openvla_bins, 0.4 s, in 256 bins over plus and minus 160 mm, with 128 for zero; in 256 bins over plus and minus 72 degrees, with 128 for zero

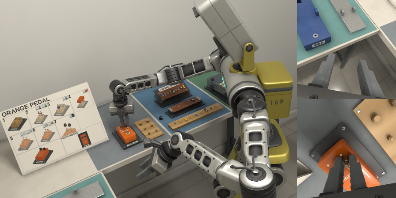R -112 124 1571, 14 84 53, 99 -11 -9, 12. L -22 256 1146, -62 57 53, 19 -55 81, 39. Base. Camera 982, -14 -84 -53

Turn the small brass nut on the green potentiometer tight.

128 128 128 128 128 128 62 128 128 128 128 128 128 91 128 128 128
